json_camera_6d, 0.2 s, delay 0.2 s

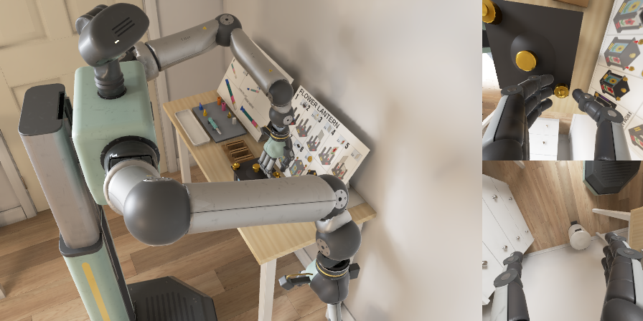R 166 305 937, 0 74 67, -24 -65 72, 126, tips 0 -75 145, 23 74 147, 0 74 147, -23 74 147. L 120 33 1530, -1 75 66, 88 -31 36, 31, tips 0 25 145, 23 -23 147, 0 -24 146, -23 -24 146. Base. Camera 1209, 0 -74 -67
{"right": {"position": [0.166, 0.305, 0.937], "rotation": [-0.971, 0.159, -0.177, -0.238, -0.652, 0.720], "gripper": 0.126, "thumb": [0.000, -0.075, 0.145], "index": [0.023, 0.074, 0.147], "middle": [0.000, 0.074, 0.147], "ring": [-0.023, 0.074, 0.147]}, "left": {"position": [0.120, 0.033, 1.530], "rotation": [-0.473, -0.588, 0.656, 0.881, -0.306, 0.360], "gripper": 0.031, "thumb": [0.000, 0.025, 0.145], "index": [0.023, -0.023, 0.147], "middle": [0.000, -0.024, 0.146], "ring": [-0.023, -0.024, 0.146]}, "base": [0.000, 0.000, 0.000]}

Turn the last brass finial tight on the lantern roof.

{"right": {"position": [0.166, 0.306, 0.937], "rotation": [-0.971, 0.160, -0.177, -0.238, -0.651, 0.720], "gripper": 0.126, "thumb": [0.000, -0.075, 0.145], "index": [0.023, 0.074, 0.147], "middle": [0.000, 0.074, 0.147], "ring": [-0.023, 0.074, 0.147]}, "left": {"position": [0.116, 0.034, 1.530], "rotation": [-0.983, -0.118, 0.138, 0.182, -0.646, 0.742], "gripper": 0.032, "thumb": [0.000, 0.025, 0.145], "index": [0.023, -0.023, 0.147], "middle": [0.000, -0.024, 0.146], "ring": [-0.023, -0.023, 0.146]}, "base": [0.000, 0.000, 0.000]}
